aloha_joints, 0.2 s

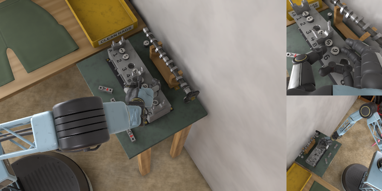R joints 31 59 22 111 -76 -27 98, 767 25 930, 50 55 -67, 75 -67 1, 44, tips 0 -35 174, 30 42 179, 0 32 180, -30 -25 119. Torso joints 671. Base. Camera 457 -496 2252, 20 34 -92, 85 -53 -1
[0.538, 1.028, 0.382, 1.940, -1.320, -0.466, 1.704, 0.29, 0.000, -0.035, 0.174, 0.030, 0.042, 0.179, 0.000, 0.032, 0.180, -0.030, -0.025, 0.119, 0.671, 0.000, 0.000, 0.000]

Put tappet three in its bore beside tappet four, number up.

[0.538, 1.029, 0.382, 1.940, -1.320, -0.466, 1.704, 0.27, 0.000, -0.034, 0.176, 0.030, 0.031, 0.178, 0.000, 0.031, 0.179, -0.030, -0.025, 0.119, 0.671, 0.000, 0.000, 0.000]
